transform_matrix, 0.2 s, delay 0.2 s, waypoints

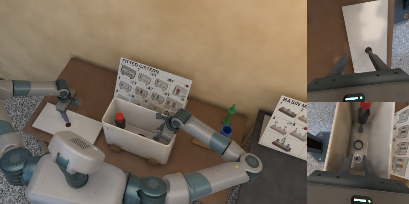R 480 -198 196, 7 38 -92, 99 -16 0, 40. L 558 311 68, 0 0 -100, -99 16 0, 85. Base. Camera -211 -263 1643, 52 7 -85, 20 -98 4
right matrix: 0.151 0.986 0.066 0.480 0.910 -0.164 0.381 -0.198 0.387 0.002 -0.922 0.196; gripper: 0.040
left matrix: -0.157 -0.988 0.001 0.558 -0.988 0.157 0.000 0.311 0.000 -0.001 -1.000 0.068; gripper: 0.085
base: 0.000 0.000 0.000

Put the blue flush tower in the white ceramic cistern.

right matrix: 0.153 0.986 0.062 0.481 0.906 -0.166 0.390 -0.203 0.395 -0.004 -0.919 0.206
left matrix: -0.155 -0.988 0.002 0.558 -0.988 0.155 0.002 0.311 -0.002 -0.002 -1.000 0.068
